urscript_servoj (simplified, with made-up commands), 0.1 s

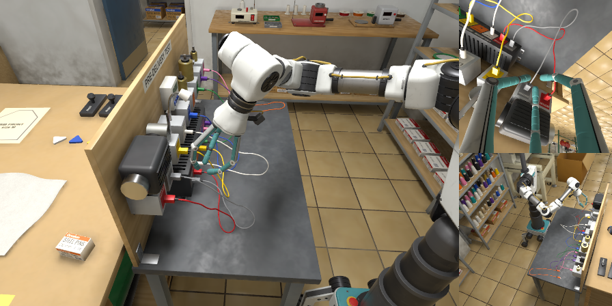R joints 76 32 -53 96 -124 104 138, 644 -104 242, 42 0 -91, 0 100 0, 24, tips 0 -18 200, 16 9 200, -15 9 199. Torso joints 353. Base. Camera 554 432 740, 4 -77 -64, -100 -5 1
servoj([1.3188, 0.5670, -0.9172, 1.6798, -2.1571, 1.8099, 2.4043])
rq_move(221)
set_thumb([0.000, -0.018, 0.200])
set_index([0.016, 0.009, 0.200])
set_middle([-0.015, 0.009, 0.199])
set_torso([0.353])
set_base([0.000, 0.000, 0.0000])

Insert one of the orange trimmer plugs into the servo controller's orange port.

servoj([1.3543, 0.6925, -0.9556, 1.8352, -2.0157, 1.8250, 2.4783])
rq_move(220)
set_thumb([0.000, -0.018, 0.199])
set_index([0.016, 0.009, 0.199])
set_middle([-0.016, 0.009, 0.199])
set_base([0.000, 0.000, 0.0001])
